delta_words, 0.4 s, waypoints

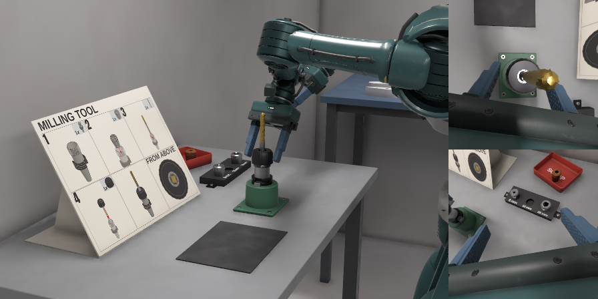R 158 399 1860, -74 65 -18, -24 0 97, 110. L 90 468 1598, -30 86 -41, -81 0 58, 68. Base. Camera 599, 0 28 96, 100 0 0

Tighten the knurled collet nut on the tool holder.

R up 1 ccw 1 L right 0 ccw 3 close 31 B500500500
